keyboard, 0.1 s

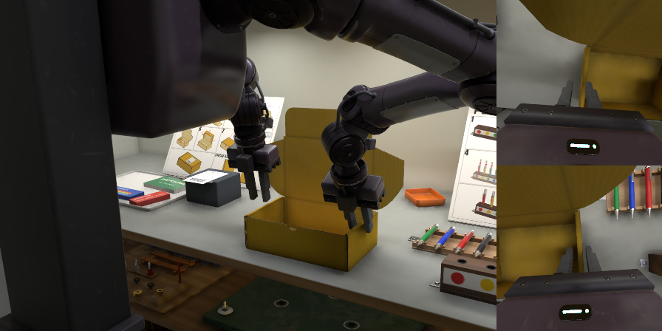R 213 389 997, 24 90 36, 83 0 -55, 24. L 10 361 1135, 12 98 17, 83 0 -56, 24. Base. Camera 1264, -1 25 97, 100 5 0

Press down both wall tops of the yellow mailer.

R> d4 r3 s3 k3 j2 L> a1 f3
